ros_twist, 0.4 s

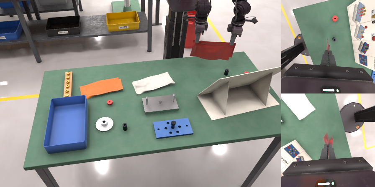R 454 -34 1074, 0 1 -100, -96 28 0, 3. L 510 161 1073, 0 0 -100, 96 -28 0, 3. Base. Camera 1621 -530 1872, -69 9 -72, 14 99 -1

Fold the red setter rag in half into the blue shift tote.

right_twist: {linear: {x: -0.069, y: 0.099, z: 0.049}, angular: {x: -0.01, y: 0.02, z: -0.37}}
right_gripper: {position: 0.002}
left_twist: {linear: {x: 0.002, y: 0.070, z: 0.048}, angular: {x: 0.00, y: 0.01, z: -0.37}}
left_gripper: {position: 0.000}
cmd_vel: {linear: {x: 0.000, y: 0.000}, angular: {z: 0.000}}
